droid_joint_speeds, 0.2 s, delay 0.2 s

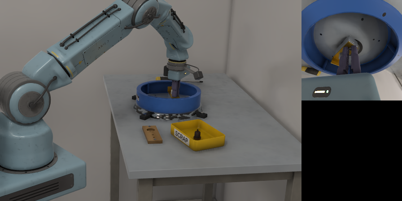R joints 7 55 27 73 -44 69 -107, 684 79 63, -1 1 -100, -93 -37 0, 7. Torso joints 459. Camera -506 -1114 609, 63 70 -32, 75 -66 3

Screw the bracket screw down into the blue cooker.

[-0.24, -0.05, -0.44, -0.04, 0.44, -0.06, 1.85, 1.00, 0.000]
